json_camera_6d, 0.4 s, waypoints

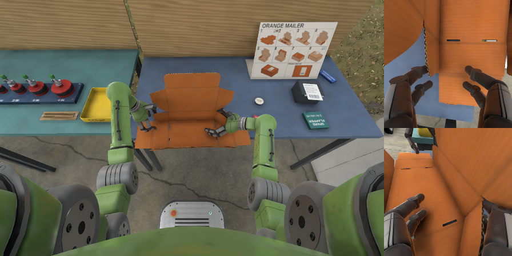R 100 -31 823, -80 -7 60, 32 -89 33, 90, tips 18 -53 147, 18 53 147, -18 53 146, -18 -53 146. L -203 -33 815, 26 38 89, 4 92 -40, 64, tips 18 40 147, 18 -40 147, -18 -40 147, -18 39 147. Base. Head 0 60. Camera 1516, 0 -50 -87
{"right": {"position": [0.100, -0.031, 0.823], "rotation": [-0.506, -0.455, -0.733, 0.324, -0.888, 0.327], "gripper": 0.090, "thumb": [0.018, -0.053, 0.147], "index": [0.018, 0.053, 0.147], "middle": [-0.018, 0.053, 0.146], "ring": [-0.018, -0.053, 0.146]}, "left": {"position": [-0.203, -0.033, 0.815], "rotation": [0.965, -0.142, -0.221, 0.043, 0.915, -0.400], "gripper": 0.064, "thumb": [0.018, 0.040, 0.147], "index": [0.018, -0.040, 0.147], "middle": [-0.018, -0.040, 0.147], "ring": [-0.018, 0.039, 0.147]}, "base": [0.000, 0.000, 0.000], "head": [0.000, 1.048]}

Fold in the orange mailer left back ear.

{"right": {"position": [0.099, -0.023, 0.832], "rotation": [-0.525, -0.430, -0.735, 0.318, -0.900, 0.299], "gripper": 0.086, "thumb": [0.018, -0.053, 0.146], "index": [0.018, 0.050, 0.148], "middle": [-0.018, 0.053, 0.147], "ring": [-0.018, -0.053, 0.148]}, "left": {"position": [-0.153, 0.010, 0.790], "rotation": [0.965, -0.155, -0.210, 0.033, 0.871, -0.491], "gripper": 0.064, "thumb": [0.018, 0.040, 0.147], "index": [0.018, -0.040, 0.147], "middle": [-0.018, -0.040, 0.147], "ring": [-0.018, 0.040, 0.147]}, "base": [0.000, 0.001, 0.000], "head": [0.002, 1.047]}
